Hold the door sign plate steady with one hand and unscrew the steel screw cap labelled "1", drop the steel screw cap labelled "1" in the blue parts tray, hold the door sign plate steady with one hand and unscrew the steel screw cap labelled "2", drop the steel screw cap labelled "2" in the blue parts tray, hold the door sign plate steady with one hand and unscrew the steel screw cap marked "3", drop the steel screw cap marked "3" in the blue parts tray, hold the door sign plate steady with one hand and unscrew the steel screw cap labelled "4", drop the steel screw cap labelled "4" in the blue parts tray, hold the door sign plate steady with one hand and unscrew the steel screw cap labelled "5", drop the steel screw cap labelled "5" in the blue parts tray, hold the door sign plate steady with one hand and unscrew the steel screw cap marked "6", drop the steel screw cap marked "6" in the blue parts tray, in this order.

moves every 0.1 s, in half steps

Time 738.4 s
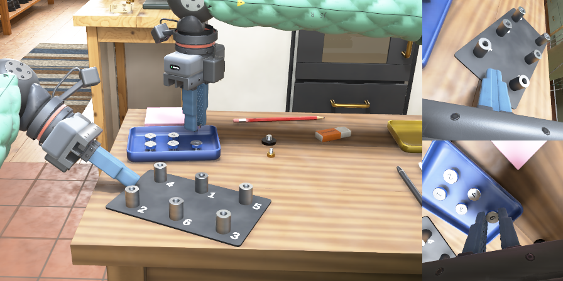C525 R494593457500600499551501586018e620545443 L474598418580558487504472404000e434586302

R503516501502518499500
hold
R502502499500500500500
hold
R503502501500500500515
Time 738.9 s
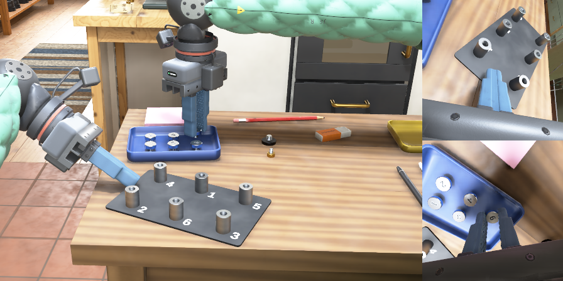C525 R494596457500600500560500580018e620546443 L474598418580558487504472404000e434586302

R503500501500500500512
hold
hold
hold
R503492501 L504500498
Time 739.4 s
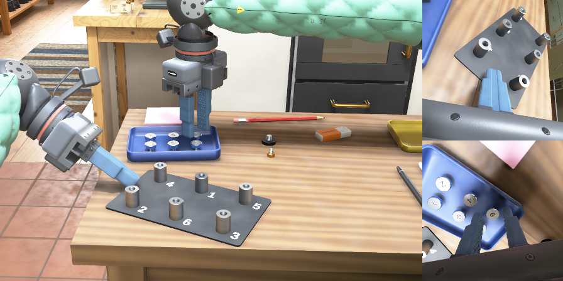C525 R494595457500600500560500580030e620546443 L474598418580558487504472404000e434586302

R503478501 L502488499
R505456502 L500468500
R510438502 L497446499
R515418504e503462501 L491428500e493458513
R521410507500500500540 L483420502500500500540e494450514
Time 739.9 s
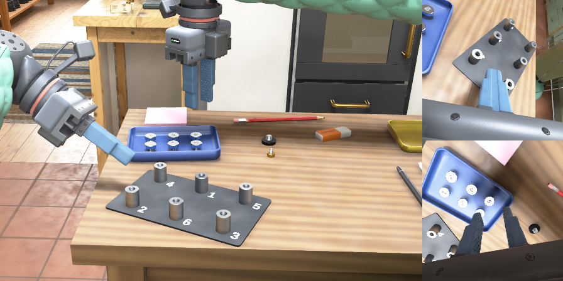C525 R496583458500600500560500580030e621541443 L473589418580559486504472404000e432581302

R529410512500500500540 L477420503500500500540e496448518
R532422515500500500540 L474432506500500500540
R531436518500500500539 L474444506500500500540
R528452515 L480458505500500500540
R521466512 L486472503500500500527e497470508
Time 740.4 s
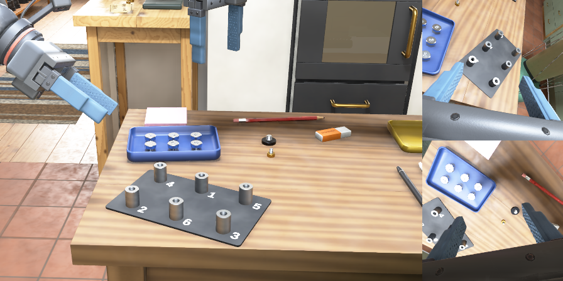C525 R503563462500600500560500580082e625533443 L466572420580559487504472404082e432571305

R517482507 L491482500e495472503
R510492502 L495490498e496478504
R504496500
hold
R503502501
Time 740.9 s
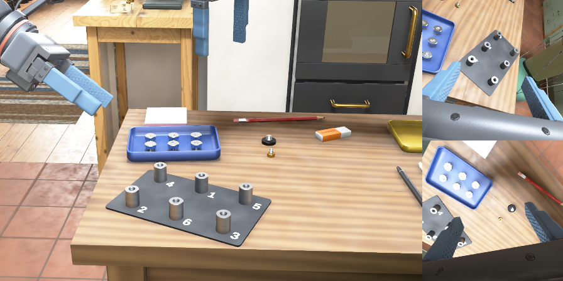C525 R504560463500600500560500580090e627532443 L465569420580558487504472404090e430567305

hold
hold
hold
R504502500
hold
hold
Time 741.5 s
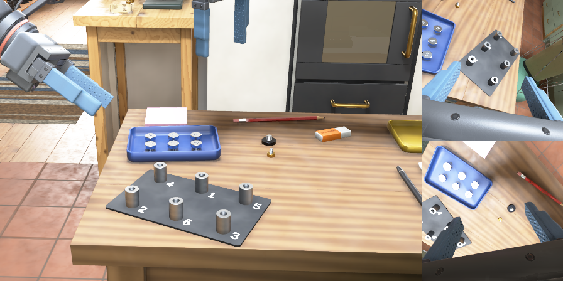C525 R505561463500600500560500580090e627532443 L465569420580559487504472404090e430567305

hold
hold
hold
hold
hold
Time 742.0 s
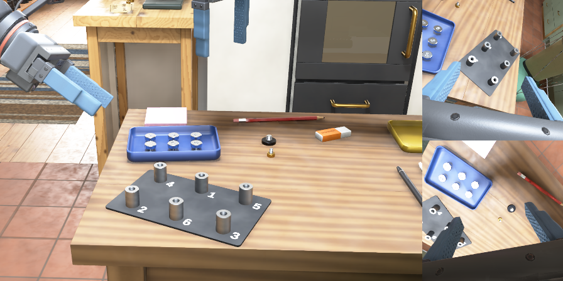C525 R505561463500600500560500580090e627532443 L465569420580559487504472404090e430567305

hold
hold
hold
hold
hold
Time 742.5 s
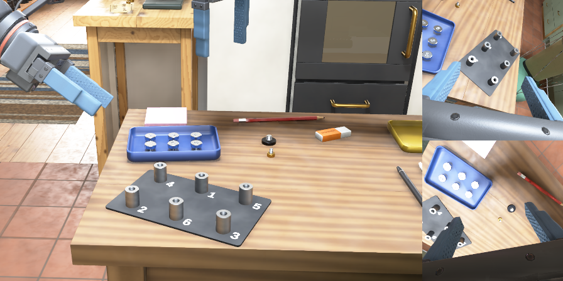C525 R505561463500600500560500580090e627532443 L465569420580559487504472404090e430567305

done
